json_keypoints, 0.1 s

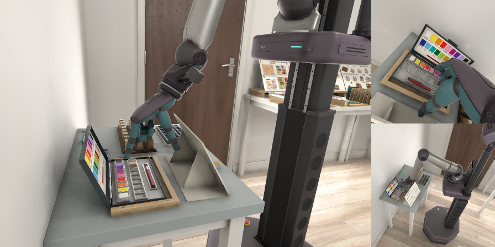R 562 36 83, -7 9 -99, 97 -24 -9, 71, tips 15 -12 123, 15 105 124, 7 43 74, -10 40 66, -21 39 59. Base. Camera 774 505 300, -52 -81 -28, -85 53 5
{"arm": {"points": [570.6, 25.3, 201.8, 518.0, 46.9, 86.7, 605.8, 24.7, 78.4], "thumb": [15.4, -11.8, 123.2], "index": [15.4, 105.2, 123.9], "middle": [6.5, 43.1, 74.5], "ring": [-10.0, 40.4, 66.0], "little": [-21.0, 39.1, 59.3]}, "base": [0.0, 0.0, 0.000]}

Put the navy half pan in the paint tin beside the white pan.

{"arm": {"points": [569.9, 20.2, 202.1, 524.1, 40.1, 86.4, 598.2, 21.4, 79.3], "thumb": [15.4, 1.2, 124.2], "index": [15.4, 94.2, 124.9], "middle": [6.6, 43.1, 74.6], "ring": [-10.0, 40.4, 65.5], "little": [-20.7, 39.1, 59.3]}, "base": [0.0, 0.1, 0.000]}
